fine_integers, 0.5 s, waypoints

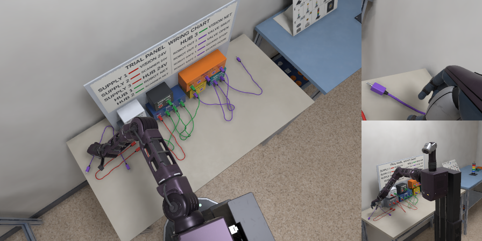R 380 -564 86, 16 1 -99, 70 -71 10, 16, tips 12 19 104, 12 60 105, 6 37 62, -9 34 55, -18 33 50. Base. Camera 83 -109 1322, -13 -36 -92, -93 36 -1
38042,-56446,8604,28470,11787,2302,1646,1248,1924,10437,1231,5975,10523,564,3686,6228,-861,3410,5516,-1831,3290,5005,0,0,0

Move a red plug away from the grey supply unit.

25766,-57123,7674,28409,7057,-5451,1693,1260,1852,10441,1219,5945,10522,557,3705,6181,-864,3335,5514,-1740,3333,4947,6,11,1
